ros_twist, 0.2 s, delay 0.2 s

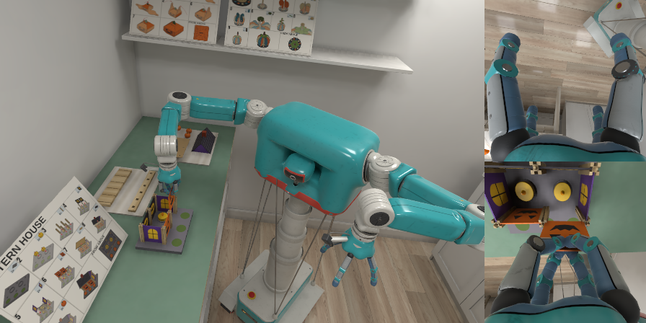R 469 -313 172, -7 -3 -100, -99 13 7, 1, tips 0 -8 122, 7 0 122, 0 7 123, -6 0 123. L 385 327 265, 0 0 -100, 0 -100 0, 126, tips 0 73 123, 73 0 123, 0 -73 123, -73 0 123. Base. Camera 996 384 934, -66 -48 -58, -64 76 10

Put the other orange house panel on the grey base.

right_twist: {linear: {x: -0.008, y: -0.003, z: -0.010}, angular: {x: 0.04, y: -0.04, z: 0.00}}
right_gripper: {position: 0.000}
right_thumb: {thumb_x: 0.000, thumb_y: 0.000, thumb_z: 0.000}
right_index: {index_x: 0.000, index_y: 0.000, index_z: 0.000}
right_middle: {middle_x: 0.000, middle_y: 0.000, middle_z: 0.000}
right_ring: {ring_x: 0.000, ring_y: 0.000, ring_z: 0.000}
left_twist: {linear: {x: 0.000, y: 0.000, z: 0.000}, angular: {x: 0.00, y: 0.00, z: 0.00}}
left_gripper: {position: 0.126}
left_thumb: {thumb_x: 0.000, thumb_y: 0.000, thumb_z: 0.000}
left_index: {index_x: 0.000, index_y: 0.000, index_z: 0.000}
left_middle: {middle_x: 0.000, middle_y: 0.000, middle_z: 0.000}
left_ring: {ring_x: 0.000, ring_y: 0.000, ring_z: 0.000}
cmd_vel: {linear: {x: 0.000, y: 0.000}, angular: {z: 0.00}}
